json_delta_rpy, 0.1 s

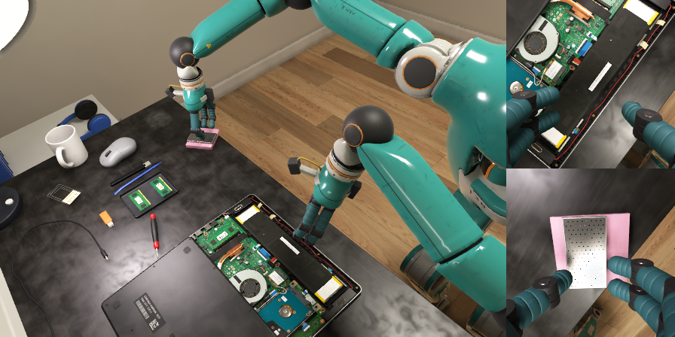R 396 -670 43, 0 -1 -100, -80 -60 1, 31, tips 0 -25 145, 12 23 146, -12 23 147. L 453 -212 124, 28 -25 -93, -83 -56 -10, 55, tips 0 37 146, 12 -35 147, -12 -35 147. Camera 763 113 736, -38 -59 -71, -77 63 -11

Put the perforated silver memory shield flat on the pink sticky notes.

{"right": {"position": {"x": -1.0, "y": 1.7, "z": 13.9}, "rotation": {"roll": -2.0, "pitch": -1.2, "yaw": 0.0}, "grip": 0.43, "index": {"index_x": 0.0, "index_y": 1.4, "index_z": 0.0}}}
